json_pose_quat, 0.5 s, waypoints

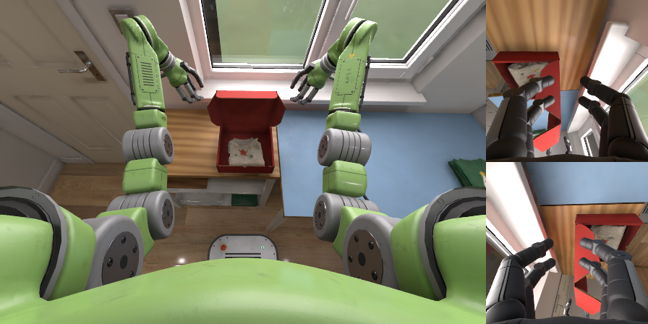R 668 -214 285, 21 36 -91, -98 9 -19, 40, tips 18 -28 147, 18 28 146, -18 28 147, -18 -28 147. L 672 184 287, 20 -37 -91, 98 5 19, 39, tips 19 27 147, 18 -28 147, -18 -28 147, -18 28 147. Base. Head 0 62. Camera 100 0 779, 47 0 -88, 0 -100 0
{"right": {"position": [0.668, -0.214, 0.285], "rotation": [0.206, -0.671, 0.710, 0.059], "gripper": 0.040, "thumb": [0.018, -0.028, 0.147], "index": [0.018, 0.028, 0.146], "middle": [-0.018, 0.028, 0.147], "ring": [-0.018, -0.028, 0.147]}, "left": {"position": [0.672, 0.184, 0.287], "rotation": [0.204, 0.685, 0.697, -0.064], "gripper": 0.039, "thumb": [0.019, 0.027, 0.147], "index": [0.018, -0.028, 0.147], "middle": [-0.018, -0.028, 0.147], "ring": [-0.018, 0.028, 0.147]}, "base": [0.000, 0.000, 0.000], "head": [0.000, 1.082]}

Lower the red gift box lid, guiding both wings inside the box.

{"right": {"position": [0.611, -0.211, 0.299], "rotation": [0.254, -0.430, 0.864, 0.061], "gripper": 0.039, "index": [0.018, 0.027, 0.146], "ring": [-0.018, -0.027, 0.146]}, "left": {"position": [0.617, 0.183, 0.302], "rotation": [0.252, 0.448, 0.855, -0.064]}}
